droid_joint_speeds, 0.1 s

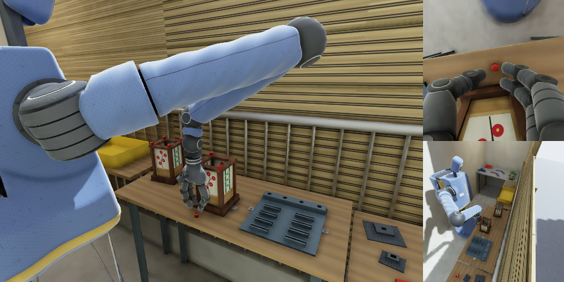R joints 108 27 -127 137 -59 -9 102, 479 -112 54, 0 0 -100, 0 100 0, 26, tips 0 -25 176, 15 24 178, -15 23 178. Torso joints 662. Base. Camera -55 -762 595, 67 68 -31, 70 -71 -4

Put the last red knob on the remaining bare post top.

[-0.17, 0.07, 0.06, -0.06, -0.09, -0.09, -0.08, 0.83, 0.000, 0.000, 0.000, 0.000, 0.000, 0.000, 0.000, 0.000, 0.000, 0.007, 0.000, 0.000, 0.00]
